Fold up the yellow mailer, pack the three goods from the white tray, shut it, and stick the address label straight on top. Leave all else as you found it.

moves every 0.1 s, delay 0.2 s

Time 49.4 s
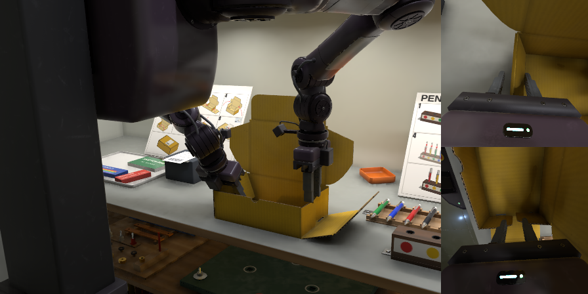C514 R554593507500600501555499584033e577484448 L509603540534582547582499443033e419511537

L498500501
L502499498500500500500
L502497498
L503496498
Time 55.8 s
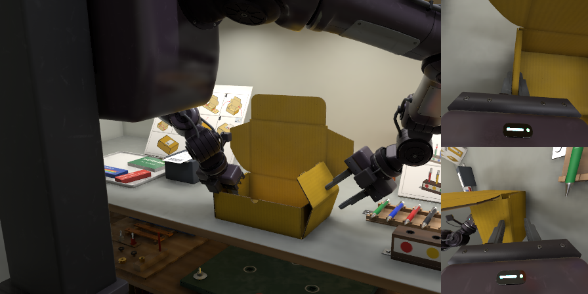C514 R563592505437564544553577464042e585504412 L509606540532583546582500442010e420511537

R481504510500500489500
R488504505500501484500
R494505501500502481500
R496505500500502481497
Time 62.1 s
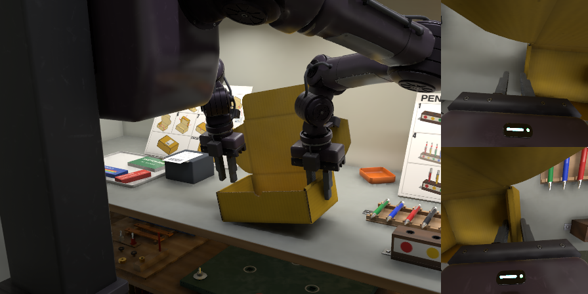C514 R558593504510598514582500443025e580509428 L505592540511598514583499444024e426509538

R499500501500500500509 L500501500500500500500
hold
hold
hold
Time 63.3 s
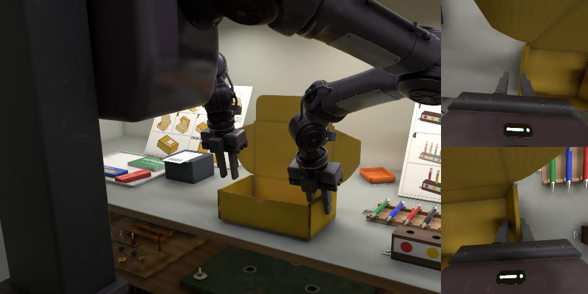C514 R559601504524591535583500444024e581512417 L508588537511598517583500444025e429505540

R501505498509500493500
hold
hold
R500500499500500500490
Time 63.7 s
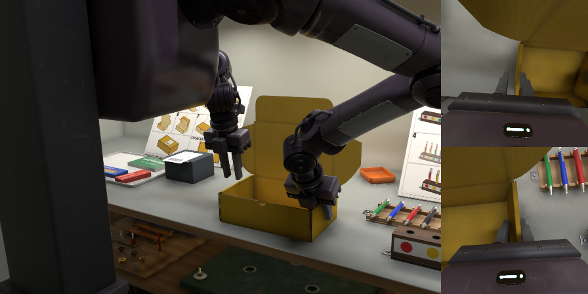C514 R559603504532582547583500444024e582511413 L508588536512598517583500444025e430506540

R500500499500500500490
R500499499500500499490
hold
hold
R499500500500500500493
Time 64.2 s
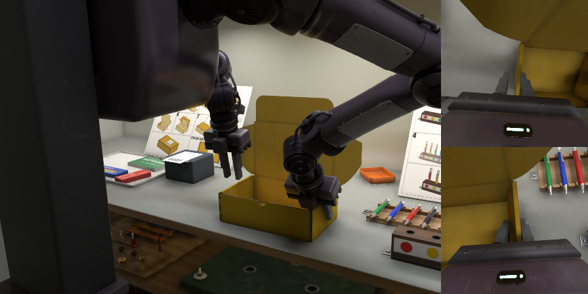C514 R560603504532582547583500444018e582511413 L508588536512598517583500444025e430506540

R499500500500500500493
hold
hold
hold
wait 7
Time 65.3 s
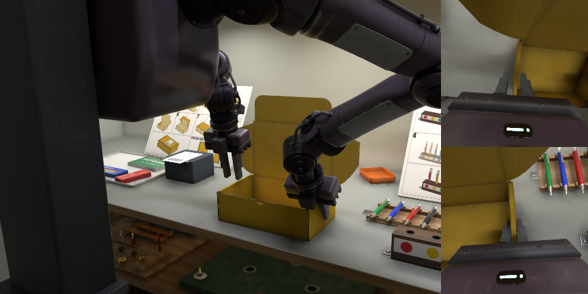C514 R560603504533582547583500444009e582511413 L508588536512598517583500444025e430506540

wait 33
R500499499
R500498499
R499496500
R499496500
hold
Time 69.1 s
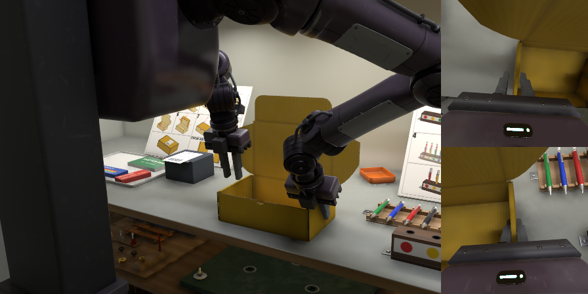C514 R560603504533582547583500444009e582511413 L509588536512598517583500444025e430506540

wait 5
L498499500
hold
L499499499
hold
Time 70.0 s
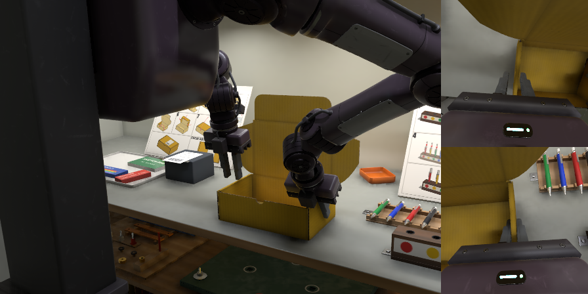C514 R560602504533582547583499444009e582511413 L508588536512598517583500444025e429506540

hold
R499501500e501498504
R499503500
R500504500
R499506499
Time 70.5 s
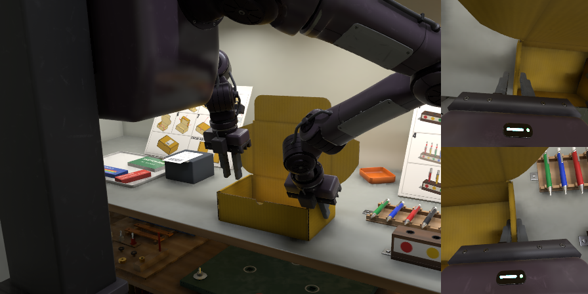C514 R560603504533582547583500444009e582511413 L508588536512598517583500444025e429506540

R499509499
R499512499
R499517499
R499520498
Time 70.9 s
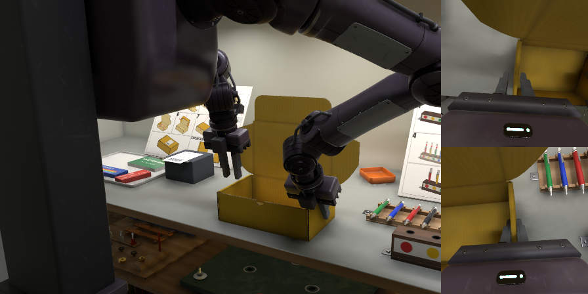C514 R560603504533581548583500444009e582511414 L508587535512598517583500444025e430505540

R499517498
hold
hold
hold
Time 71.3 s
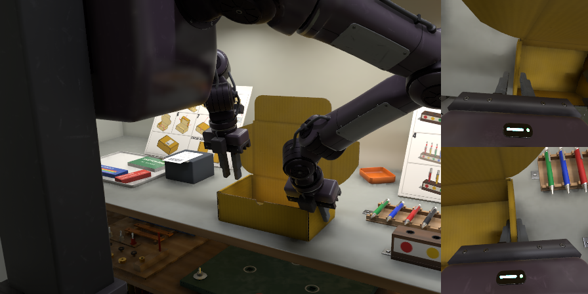C514 R560605504533582548583500444009e582512415 L508588536512598517583500444025e430506539

hold
R499513498500499500515
hold
hold
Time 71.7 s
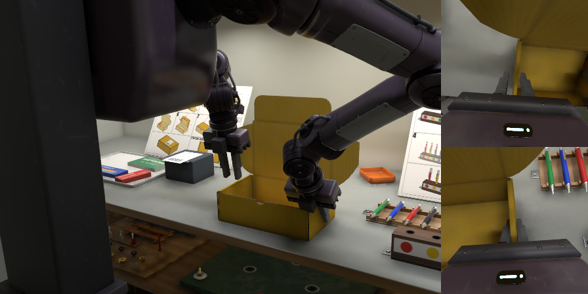C514 R560605504533582548583500444009e582512415 L508588536512598517583500444025e430506539

hold
hold
hold
R501505499
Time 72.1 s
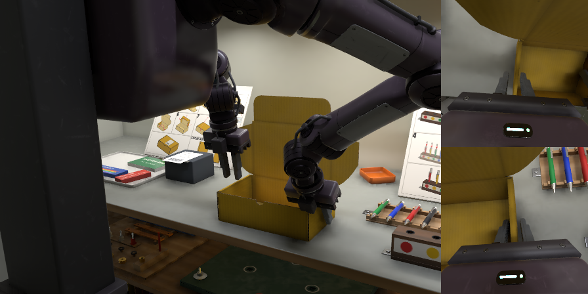C514 R559606504531583547583500444024e582512415 L508588536512598517583500444025e430506540

R501497499
R501493499
R500494500
hold
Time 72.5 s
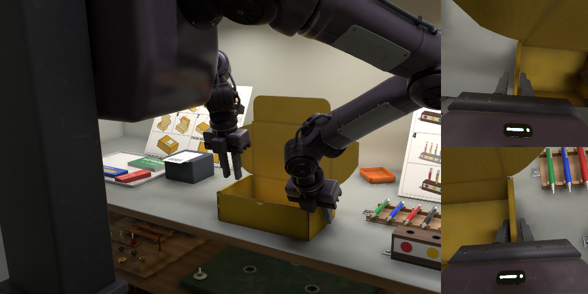C514 R560605504531583547583500444024e582512414 L508588536512598517583500444025e429506540

hold
hold
R496487497494500504500e501498502 L497500501
R493473494489500509500e501497505 L495500502
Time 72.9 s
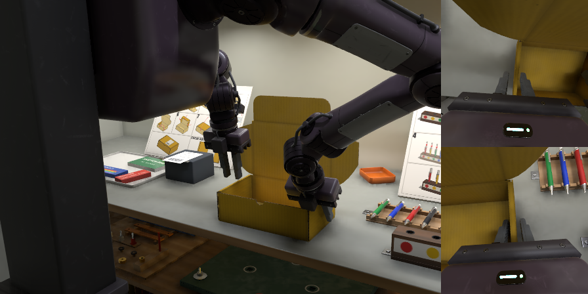C514 R560604504532582548583500444024e582511413 L508588536512598517583500444025e429505540

R495464495486500510500e501496513 L496500501500499500500
R499462497485500510500e500493522
R504475495485501510500 L499502499
R508495492485501510500 L499506499
